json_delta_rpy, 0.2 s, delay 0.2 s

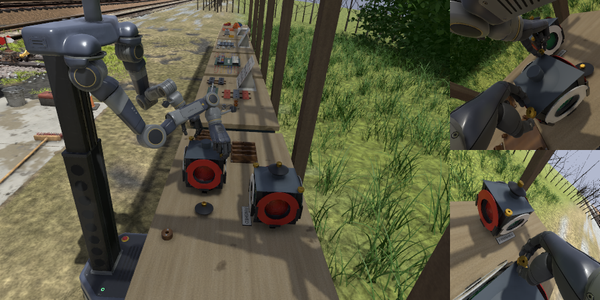R 539 -74 215, 0 0 -100, 47 -88 0, 17, tips 15 30 124, 23 62 125, 6 61 125, -10 43 56, -22 42 51. L 379 82 234, 0 0 -100, -99 15 0, 33, tips 15 -23 124, 24 -71 126, 7 -71 125, -10 -40 66, -22 -39 60. Base. Camera 553 -1158 841, 0 87 -48, 100 3 5

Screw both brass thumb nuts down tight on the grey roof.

{"right": {"grip": 0.02}, "left": {"position": {"x": -0.1, "y": 0.3, "z": -8.8}, "rotation": {"roll": 0.0, "pitch": 0.0, "yaw": 0.5}}}
